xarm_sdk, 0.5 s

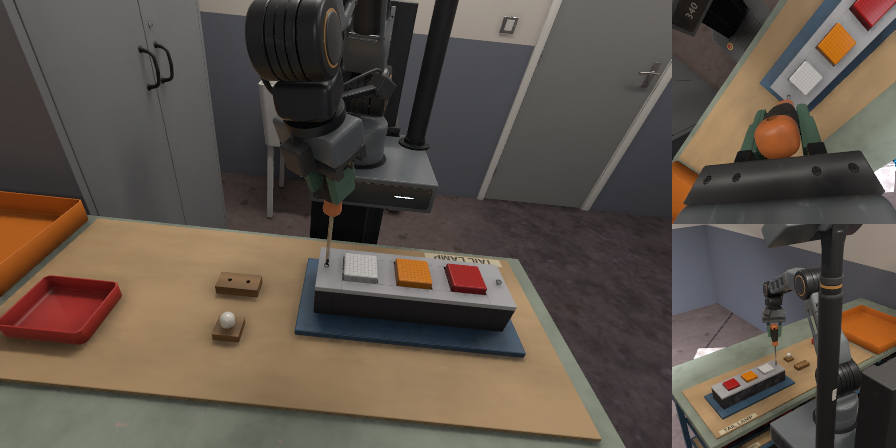R 477 -43 239, -29 22 -93, 62 79 -1, 32. Base. Camera 880 -28 461, -81 0 -58, -7 99 8
arm.set_servo_cartesian([476.7, -43.4, 238.9, -179.2, -21.4, 141.7])
arm.set_gripper_position(292)
base.move(0.0, 0.0, 0.0)

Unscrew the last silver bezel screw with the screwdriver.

arm.set_servo_cartesian([476.2, -42.0, 242.4, -178.9, -22.0, 152.5])
arm.set_gripper_position(11)
